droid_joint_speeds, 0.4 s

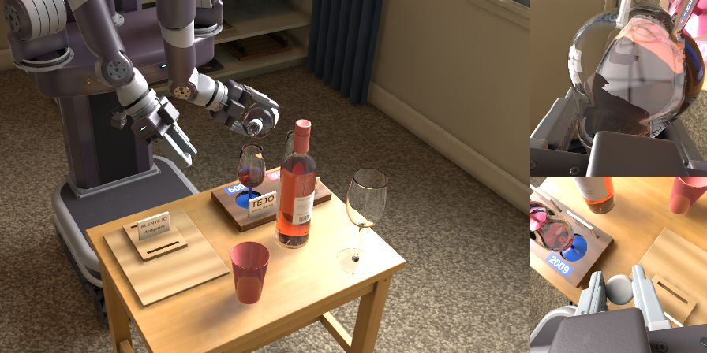R joints -14 -17 82 88 111 19 -136, 421 -26 681, 45 43 -78, 70 -72 1, 30. L joints -35 41 34 122 94 -55 -59, 302 242 628, 28 80 -53, -2 -55 -84, 76. Torso joints 467. Base. Camera 1357 -473 1416, -66 46 -60, 54 84 5

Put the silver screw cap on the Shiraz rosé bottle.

[0.00, 0.00, 0.00, 0.00, 0.00, 0.00, 0.00, 0.73, -0.01, 0.01, 0.05, -0.05, -0.06, -0.02, 0.19, 0.30, 0.000, 0.000, 0.000, 0.000]
